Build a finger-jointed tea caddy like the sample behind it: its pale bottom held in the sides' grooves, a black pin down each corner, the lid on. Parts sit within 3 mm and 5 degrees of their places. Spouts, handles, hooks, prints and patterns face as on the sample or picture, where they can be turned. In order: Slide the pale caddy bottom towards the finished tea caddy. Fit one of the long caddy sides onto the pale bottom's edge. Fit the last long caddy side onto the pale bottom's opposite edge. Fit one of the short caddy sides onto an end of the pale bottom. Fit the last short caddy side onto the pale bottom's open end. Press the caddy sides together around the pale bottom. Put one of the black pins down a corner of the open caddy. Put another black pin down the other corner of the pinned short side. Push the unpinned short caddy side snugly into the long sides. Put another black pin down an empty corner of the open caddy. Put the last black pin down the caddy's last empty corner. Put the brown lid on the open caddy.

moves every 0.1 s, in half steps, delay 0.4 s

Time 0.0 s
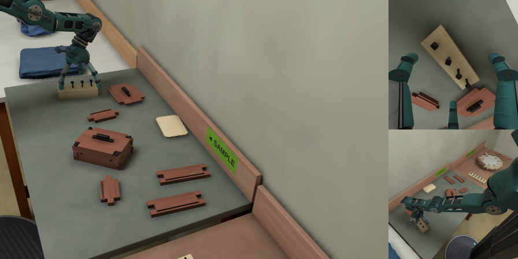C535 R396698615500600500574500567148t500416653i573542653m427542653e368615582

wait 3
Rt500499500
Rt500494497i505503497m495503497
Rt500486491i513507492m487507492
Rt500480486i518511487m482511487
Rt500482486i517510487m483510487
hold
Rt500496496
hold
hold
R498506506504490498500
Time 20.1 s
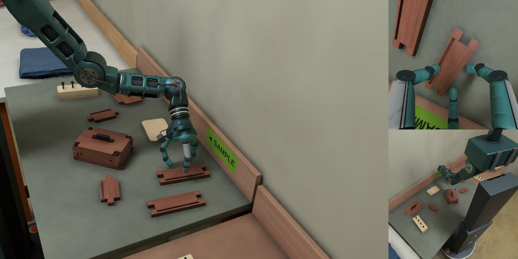C535 R504708501506598481469520593061t500461652i533519652m467519652e432637521

R500504500
hold
Rt500505500i495497500m505497500
Rt500510500i491495500m509495500
Rt500502500i497498500m503498500
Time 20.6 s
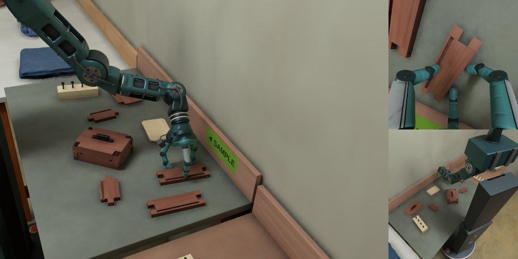C535 R504711501506598481469520593061t500461652i533519652m467519652e433636521

Rt500506499i492496498m507496498
Rt500507498i492495497m508495497
hold
hold
R500498500m505497499
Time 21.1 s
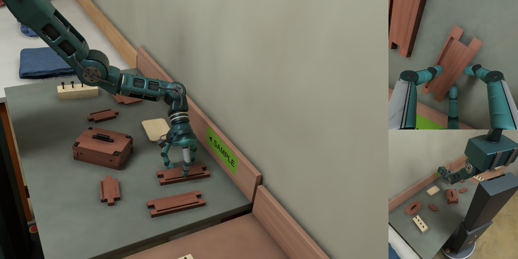C535 R504711501507598481469520593050t500466652i528516652m472516652e433636521

R500492500500502500500i495497499
R500482500499504497500
R500474500497510493500
R497472498496522483500
R497470498495536471500
R493470496496550462500
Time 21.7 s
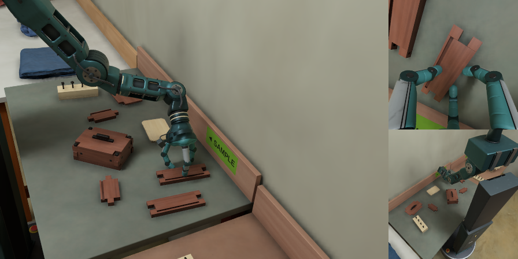C535 R504710501506598481470520593045t500466652i525515652m475515652e432637521

R494472494498558456500
R496474495501560451500
R494474494502560449500
R494474494507558449500
R494476494512556448500
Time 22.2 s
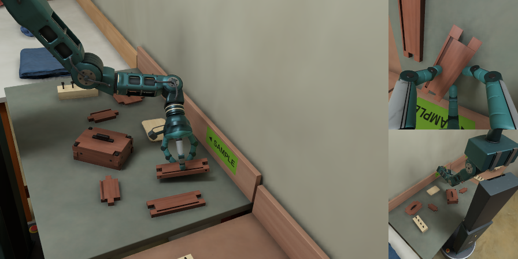C535 R504703500522594473504526596045t500466653i525515652m475515652e427640522

R496478495515556448500
R494480494518556447500
R495484492521554449500
R495488492524552449500
R497494493527552448500
